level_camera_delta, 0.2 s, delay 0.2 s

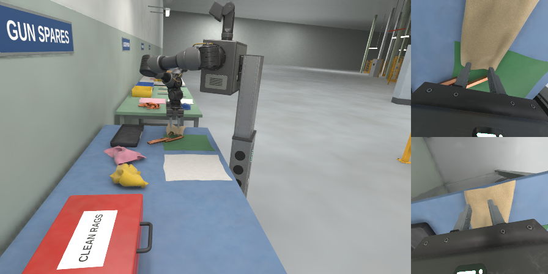R -204 480 1825, 0 100 0, 99 0 16, 38. L -171 480 1620, 0 100 0, 99 0 16, 38. Base. Camera 1351, 2 32 95, 100 -7 0

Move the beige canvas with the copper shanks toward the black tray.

R503494501500500500503 L501494500500500500503 B500500500
